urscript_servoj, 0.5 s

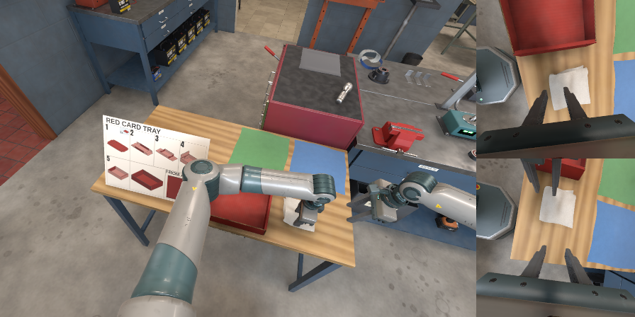R joints 98 39 -112 97 -83 59 -39, 659 -183 924, 10 22 -97, 99 4 11, 48. L joints 75 16 -86 96 69 -89 -9, 603 -5 873, 11 -2 -99, 99 3 11, 42. Torso joints 723. Base. Camera 181 174 1650, 62 12 -78, 29 -95 8
servoj([1.7139, 0.6840, -1.9560, 1.6861, -1.4412, 1.0222, -0.6793]) # right
rq_move(159) # right
servoj([1.3106, 0.2791, -1.5022, 1.6823, 1.2091, -1.5562, -0.1498]) # left
rq_move(172) # left
set_torso([0.723])
set_base([0.000, 0.000, 0.0000])

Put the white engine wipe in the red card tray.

servoj([1.6854, 0.5835, -1.9465, 1.4103, -1.3159, 1.1787, -0.8597]) # right
rq_move(151) # right
servoj([1.2864, 0.0954, -1.5966, 1.4142, 1.2064, -1.6376, -0.1933]) # left
rq_move(166) # left
set_torso([0.728])
set_base([0.000, 0.000, -0.0003])
